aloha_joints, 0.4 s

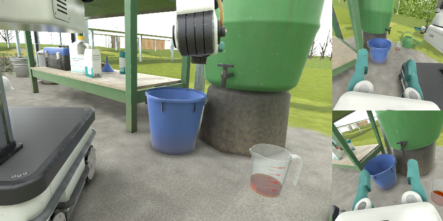R joints 109 63 -20 109 -97 -105 -172, 25 -513 464, 94 -32 -7, -32 -95 -1, 72. L joints 52 60 40 104 -139 -76 -149, 417 110 542, -11 -99 -7, -98 12 -14, 72. Torso joints 221. Camera -507 -368 453, 95 -11 -29, -10 -99 4
[0.911, 1.046, 0.700, 1.819, -2.430, -1.326, -2.592, 1.00, 1.903, 1.096, -0.348, 1.894, -1.701, -1.832, -3.008, 1.00, 0.221]

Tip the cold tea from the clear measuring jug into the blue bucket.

[0.914, 1.038, 0.704, 1.825, -2.428, -1.326, -2.590, 1.00, 1.901, 1.089, -0.351, 1.900, -1.701, -1.833, -3.007, 1.00, 0.178]
